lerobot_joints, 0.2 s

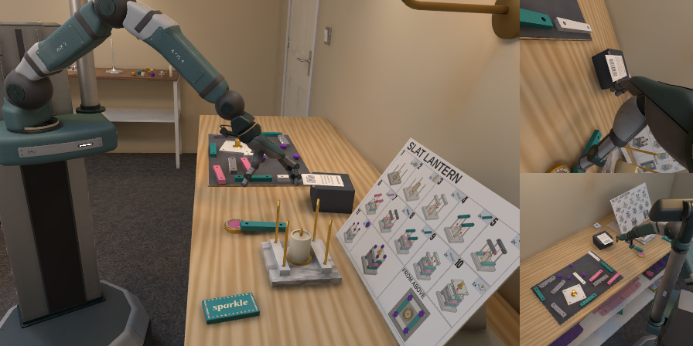R joints -49 44 89 8 -35, 502 493 90, 33 -15 -93, 24 97 -7, 96, tips 15 -25 115, 21 119 116, 4 120 117. Torso joints 615. Base. Camera 1305 -101 545, -76 53 -39, 55 83 5
{"j1.pos": -48.7, "j2.pos": 44.3, "j3.pos": 89.4, "j4.pos": 7.9, "j5.pos": -34.8, "grip.pos": 100, "thumb_x.pos": 15.4, "thumb_y.pos": -25.4, "thumb_z.pos": 115.5, "index_x.pos": 21.1, "index_y.pos": 119.0, "index_z.pos": 115.9, "middle_x.pos": 4.4, "middle_y.pos": 120.3, "middle_z.pos": 116.7, "t1.pos": 615.0, "forward.pos": 0.0, "left.pos": 0.0, "turn_left.pos": 0.0}

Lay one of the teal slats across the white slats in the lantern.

{"j1.pos": -43.9, "j2.pos": 46.0, "j3.pos": 88.1, "j4.pos": 8.3, "j5.pos": -35.0, "grip.pos": 100, "thumb_x.pos": 15.5, "thumb_y.pos": -25.7, "thumb_z.pos": 115.3, "index_x.pos": 21.1, "index_y.pos": 118.9, "index_z.pos": 116.0, "middle_x.pos": 4.4, "middle_y.pos": 120.3, "middle_z.pos": 116.6, "t1.pos": 615.0, "forward.pos": 0.0, "left.pos": 0.0, "turn_left.pos": 0.0}
